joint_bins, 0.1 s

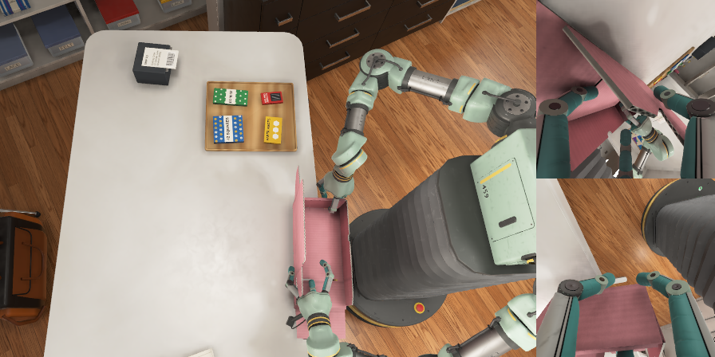R joints 68 40 -89 113 -133 86 90, 427 -123 880, 1 21 -98, -74 65 14, 37, tips 0 -26 147, 23 13 147, -24 13 148. L joints 38 31 -35 77 -107 91 -25, 528 108 917, -1 -86 -51, 97 -14 22, 87, tips 0 52 146, 45 -26 147, -44 -26 147. Torso joints 439. Base. Camera 746 258 2100, -9 -35 -93, -100 5 8

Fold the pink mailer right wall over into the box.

129 128 128 129 128 129 128 61 128 128 128 128 128 128 128 128 128 128 128 128 128 128 128 128 166 128 128 128 127 129 128 128 128 128 128 128 128 128
